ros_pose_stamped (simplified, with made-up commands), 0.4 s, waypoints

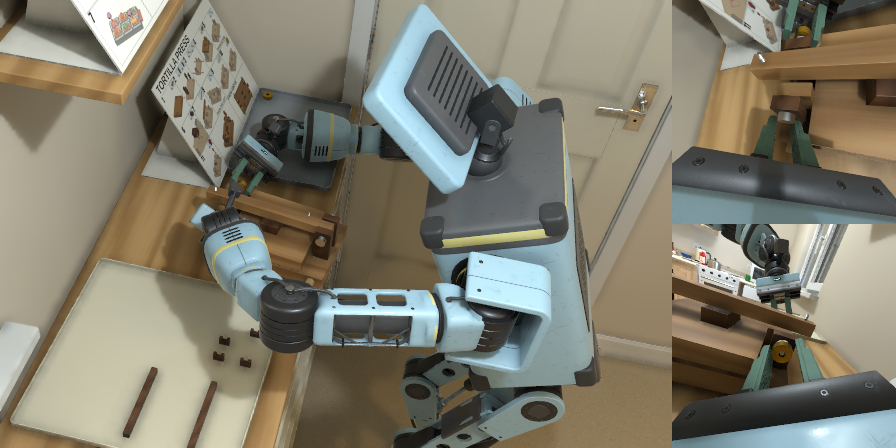R 591 -188 76, 16 99 0, 84 -13 53, 33. L 614 -42 72, 27 -65 -71, -88 13 -45, 21. Base. Camera 266 1184 1380, 5 -71 -71, -98 -17 10
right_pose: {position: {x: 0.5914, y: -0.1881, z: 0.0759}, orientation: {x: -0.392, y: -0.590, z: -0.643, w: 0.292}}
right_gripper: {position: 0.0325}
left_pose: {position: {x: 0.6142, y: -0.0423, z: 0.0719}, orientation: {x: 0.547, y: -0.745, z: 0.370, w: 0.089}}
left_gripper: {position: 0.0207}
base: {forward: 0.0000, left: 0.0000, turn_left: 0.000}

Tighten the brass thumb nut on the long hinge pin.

right_pose: {position: {x: 0.5910, y: -0.1879, z: 0.0757}, orientation: {x: -0.506, y: -0.498, z: -0.566, w: 0.420}}
right_gripper: {position: 0.0215}
left_pose: {position: {x: 0.6143, y: -0.0423, z: 0.0719}, orientation: {x: 0.547, y: -0.745, z: 0.371, w: 0.090}}
left_gripper: {position: 0.0097}
base: {forward: 0.0000, left: 0.0001, turn_left: 0.000}
